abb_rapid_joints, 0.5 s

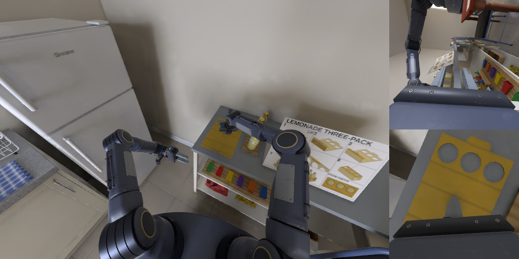R joints 4 69 29 58 -64 49 -150, 712 -84 32, 40 7 -92, 17 -98 0, 0. L joints 32 74 9 72 39 90 -56, 458 141 7, -23 -97 0, 0 0 -100, 40. Torso joints 537. Camera 54 16 703, 69 13 -72, 18 -98 0
T_ROB_R: MoveAbsJ [3.5,69.2,29.4,57.6,-63.5,48.6,-150.3], vmax, fine, tool0;
T_ROB_R: g_MoveTo 0.0;
T_ROB_L: MoveAbsJ [32.2,74.0,9.1,72.1,38.6,90.3,-56.0], vmax, fine, tool0;
T_ROB_L: g_MoveTo 40.1;
Set_torso [537.5];

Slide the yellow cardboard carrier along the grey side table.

T_ROB_R: MoveAbsJ [3.6,71.5,28.7,56.3,-63.8,47.6,-150.6], vmax, fine, tool0;
T_ROB_L: MoveAbsJ [32.3,74.9,9.2,71.5,38.8,89.9,-56.1], vmax, fine, tool0;
